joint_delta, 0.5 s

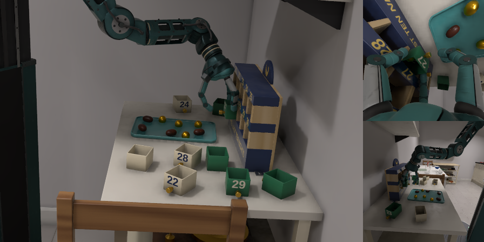R joints -54 30 61 -47 -75 -88, 467 376 110, 22 15 -96, -87 47 -13, 74, tips 0 -46 152, 38 22 152, -40 23 152. Torso joints 845. Base. Camera 1025 -971 583, -43 83 -35, 87 48 7

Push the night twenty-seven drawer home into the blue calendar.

R495416585488436551501t500501500i501501501m500499500 B500500500
